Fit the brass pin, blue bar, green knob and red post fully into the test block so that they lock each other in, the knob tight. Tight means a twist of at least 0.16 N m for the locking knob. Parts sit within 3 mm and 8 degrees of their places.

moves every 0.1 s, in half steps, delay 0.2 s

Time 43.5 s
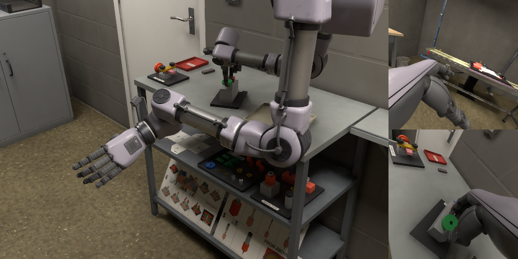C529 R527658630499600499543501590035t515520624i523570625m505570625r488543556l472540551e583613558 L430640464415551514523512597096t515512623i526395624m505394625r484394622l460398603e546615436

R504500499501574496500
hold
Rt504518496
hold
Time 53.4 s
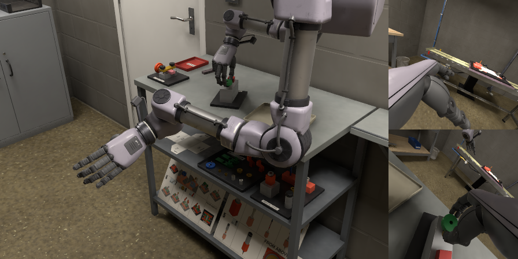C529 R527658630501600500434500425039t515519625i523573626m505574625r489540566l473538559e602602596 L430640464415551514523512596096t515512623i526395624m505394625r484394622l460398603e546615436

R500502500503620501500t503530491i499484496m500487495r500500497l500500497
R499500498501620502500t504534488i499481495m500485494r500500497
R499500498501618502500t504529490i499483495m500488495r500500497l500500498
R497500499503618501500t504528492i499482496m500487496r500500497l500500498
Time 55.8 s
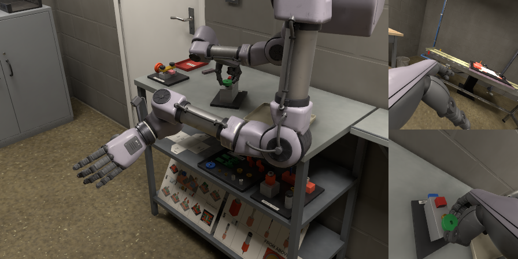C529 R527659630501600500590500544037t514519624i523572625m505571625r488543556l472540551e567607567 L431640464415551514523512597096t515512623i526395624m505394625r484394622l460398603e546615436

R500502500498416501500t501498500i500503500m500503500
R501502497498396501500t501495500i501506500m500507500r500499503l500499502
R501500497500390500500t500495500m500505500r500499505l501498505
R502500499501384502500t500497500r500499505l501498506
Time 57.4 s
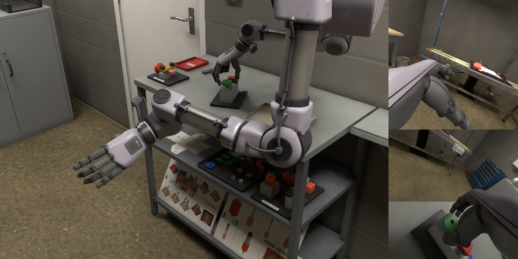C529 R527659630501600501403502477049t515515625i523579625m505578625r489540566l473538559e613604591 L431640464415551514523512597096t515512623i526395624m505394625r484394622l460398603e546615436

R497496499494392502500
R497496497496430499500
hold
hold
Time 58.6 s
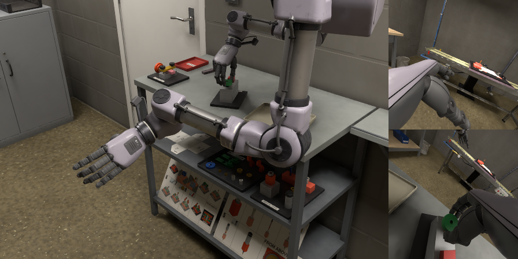C529 R527659629501600500423501436038t515520625i523573626m505573626r489540566l473538559e606602595 L431640464415551514523512596096t515512623i526395624m505394625r484394622l460398603e546615436

R499500498501620502500t504528491i499485496m500487495r500500497l500500497
R499500498503622501500t504530490i499484496m500485495
R499500498503622501500t504529491i499484496r500500497l500500498
R497498499504620501500t503527492r500500497l500500498
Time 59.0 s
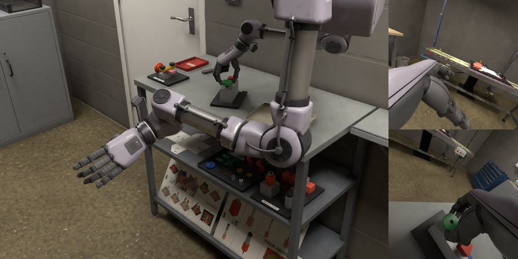C529 R527659630501600499401501515034t514523624i523572625m505571625r489540564l473538557e617609580 L431641464415551514523512596096t515512623i526395624m505394625r484394622l460398603e546615436

R497498499504622499500t503524493i499486497m500488496l500500498
R498500501504624499500t503520495i499488498m500490497r500500497l500500498
R498500501502622499500t503517496i499491498m500492498l500501498
R498500501501620497500t503515497i499492498m500494498r500501497l500501498
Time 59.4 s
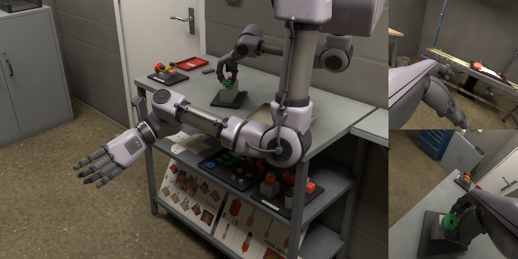C529 R527659629500600498447501585034t514523624i523572625m505570625r489540560l473538555e604615560 L431640464415551514523512597096t515512623i526395624m505394625r484394622l460398603e546615436

R498500501501622497500t502512498i499493499m500495499l500501498
R498498501503622497500t502511498i500494499m500496499r500501498l500501498
R498498501502622495500t502513498r500501498
R498500501501624496500r500501499l500501499
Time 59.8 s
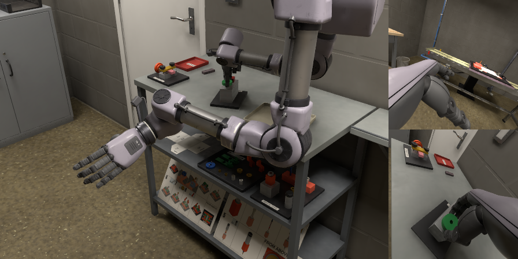C529 R527659629499600499528502596035t514521624i523571625m505570625r488541557l473539552e584614558 L431640464415551514523512597096t515512623i526395624m505394625r484394622l460398603e546615436

R498498501501614497500
R500498500501574497500
hold
R501498502t504512497m500494498
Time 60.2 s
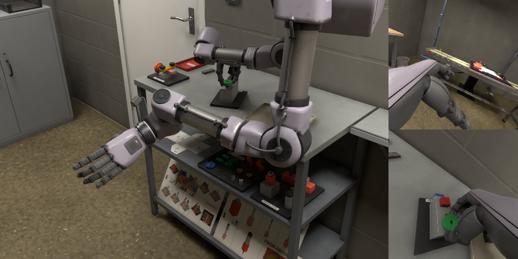C529 R527659629499600500589500545035t513521624i523572625m505571625r488542556l472540551e567607567 L431640464415551514523512597096t515512623i526395624m505394625r484394622l460398603e546615436

Rt504510498i500494499m500495499r500501500
Rt503508499i500495499m500496499
Rt503511498i499494499m500496499
Rt501506499i500497499m500498499
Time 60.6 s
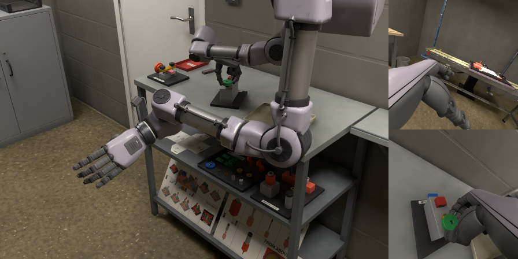C529 R527659629500600500591500541035t515521624i523572625m505571625r488543556l472540551e567606567 L431640464415551514523512597096t515512623i526395624m505394625r484394622l460398603e546615436

R501498502500496500500t500501500i500501500m500500499r500499500
R501498502500488500500t500499500m500501500
R501500502500476500500i500501500m500501500
R500502500500454500500i500501500m500501500
R499502498498428501500t500499500i500502500m500502500
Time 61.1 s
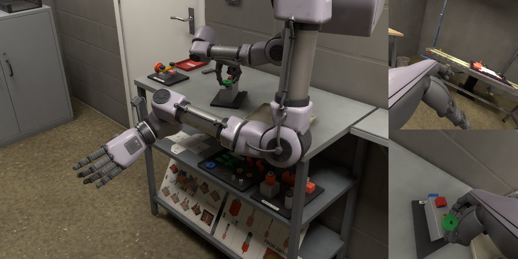C529 R527659630500600500589500546038t514519625i523573625m505572625r488542556l472540551e568607566 L430640464415551514523512597096t515512623i526395624m505394625r484394622l460398603e546615436

R501502497498406501500t500496500i500505500m500505500
R502500499500392500500t500495500m500506500r500499505l500499504
R502500499501386502500t500497500
R500500500501384502500r500499505l500499504
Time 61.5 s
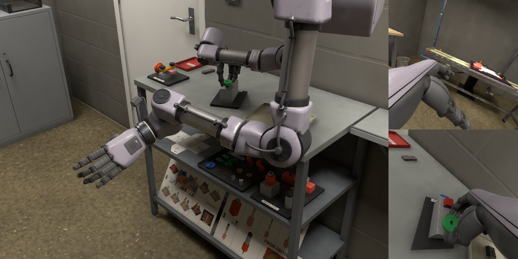C529 R527659630501600499553501585044t514517624i523576626m505576625r488542556l472540551e581613559 L430640464415551514523512597096t515512623i526395624m505394625r484394622l460398603e546615436

R500500500501384502500r500499505l500499504
R500500500499384503500r500499505l500499504
R500500500499384503500l500499503
R500500500499386503500
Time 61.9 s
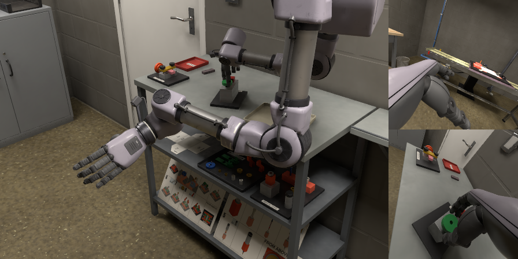C529 R527659630502600500473501596049t514515624i523578625m505579625r489541564l473538557e602615559 L430640464415551514523512596096t515512623i526395624m505394625r484394622l460398603e546615436

R499500498497386503500
R499498498497386503500
R500498500497386503500
R500498500496386501500t501501500
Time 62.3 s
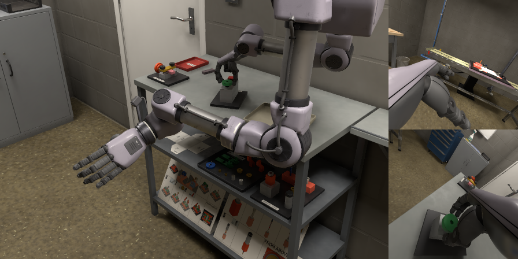C529 R527659629502600500411501546049t514515624i523578625m505579625r489540566l473538559e616610576 L431640464415551514523512596096t515512623i526395624m505394625r484394622l460398603e546615436

R500498500496384501500
R498498501496384501500
R498498501494384502500
R498496501494384500500
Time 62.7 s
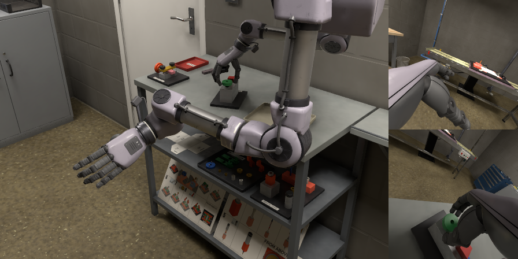C529 R527659629501600501405502467048t515515624i523578625m505579625r489540566l473538559e611603593 L431640464415551514523512597096t515512623i526395624m505394625r484394622l460398603e546615436

R499496498496410499500
R499496496496450499500
hold
hold
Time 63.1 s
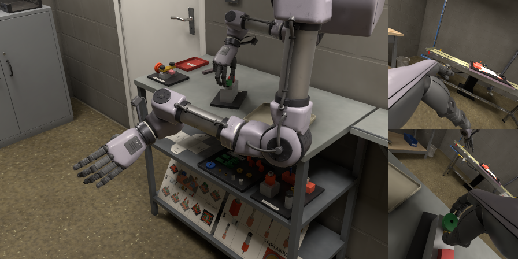C529 R527659630500600500449500414048t515515624i523578625m505579625r489540566l473538559e593600597 L430640464415551514523512597096t515512623i526395624m505394625r484394622l460398603e546615436

hold
R497500499500506500500t500503500i500496500m500496500
R499500498502518499500t500505500i500495500m500495500
R502502499502544499500i500495500m500495500
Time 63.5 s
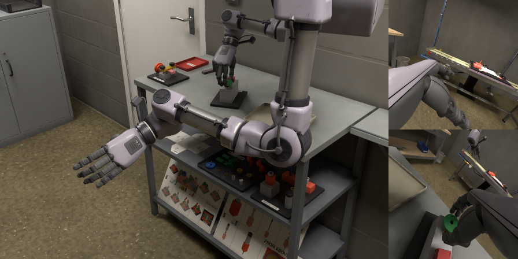C529 R527659629500600499451499413048t515515624i523578625m505579625r489540566l473538559e593600597 L430640464415551514523512597096t515512623i526395624m505394625r484394622l460398603e546615436

R501502502502570499500t500504500i500495500m500495500
R502502499500596500500i500498500m500499500
R500500500501612502500t501518496i499491498m500492498r500500498l500500499
R500500500501620502500t503532489i499484495m500486494r500500497l500500497
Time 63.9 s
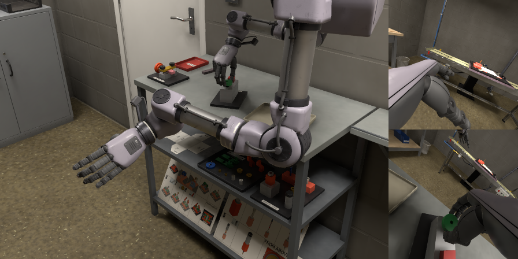C529 R527659630501600500423501436038t515520625i523573626m505573625r489540566l473538559e606602595 L431640464415551514523512596096t515512623i526395624m505394625r484394622l460398603e546615436

R497500499503620501500t504534488i499481495m500484494r500500497
R497498499503620501500t504531490i498480495r500500497l500500498
R498498501503622503500t504529491i499482496m500486496r500500497l500500498
R498498501503620501500t504525492i499485496m500488496r500500497l500500498
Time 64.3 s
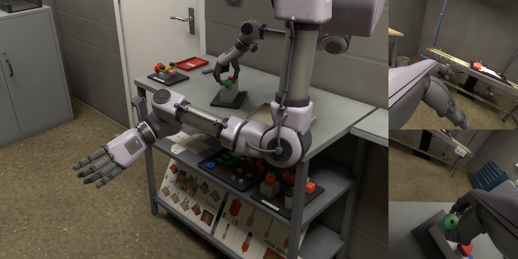C529 R527659629502600499401502515033t514523624i523572625m505571624r489540563l473538556e617609579 L431641464415551514523512596096t515512623i526395624m505394625r484394622l460398603e546615436

R498500501504620499500t504521494i499488497m500491497r500500497l500500498
R498500501504622499500t503515497i499491498m500494498r500501497l500501498
R498498501504622499500t502512498i499493499m500496499l500501498
R498500501504622499500t502511498r500501498l500501498
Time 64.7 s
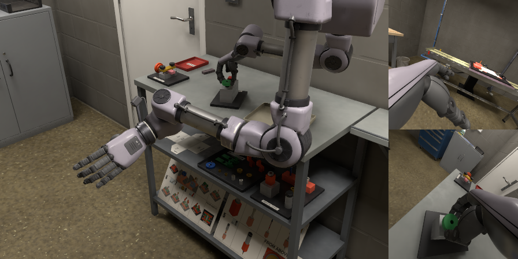C529 R527659629500600499446501584034t515522624i523571625m505570625r489540559l473538554e604615560 L431640464415551514523512597096t515512623i526395624m505394625r484394622l460398603e546615436

R498500501503622497500t502511498m500497499r500501498
R500498500501620497500m500496499r500501499l500501499
R500498500501622497500t502514497i499492498r500501499
R500500500501620497500t503515497i499491498m500494498l500501499
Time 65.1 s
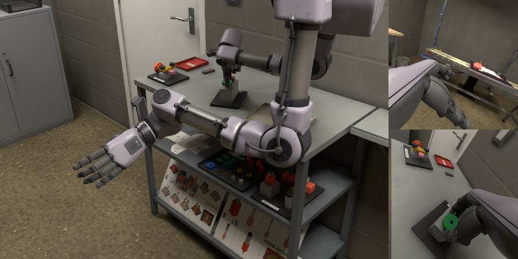C529 R527659630499600499540501592035t515521624i523572626m505571625r488542556l472539551e583614558 L431640464415551514523512597096t515512623i526395624m505394625r484394622l460398603e546615436

R498498501501612497500t503516497
R500498500501574497500t503517496i499490498m500493498
R500498500499528498500t503518496
hold
